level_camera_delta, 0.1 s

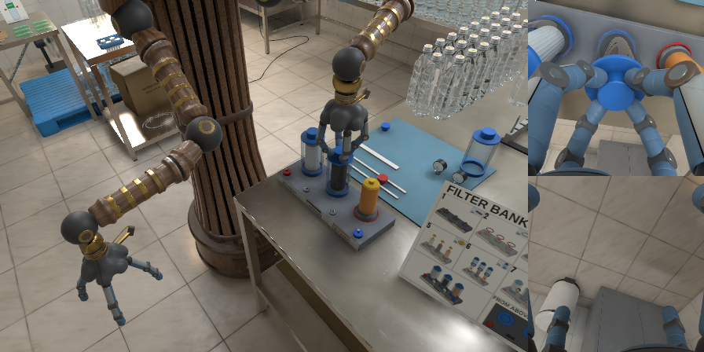R -505 931 532, 0 100 0, 27 0 -96, 195, tips 0 -110 179, 109 0 179, 0 109 179, -109 0 179. L 178 709 834, 0 100 1, 100 0 2, 36, tips 0 27 179, 27 0 178, 0 -28 178, -28 0 179. Base. Camera 924, -6 69 72, 100 8 0

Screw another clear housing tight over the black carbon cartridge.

R500500500m500500500 L498499500500530500485t500486493i481500490m499518491r521499490 B500500500
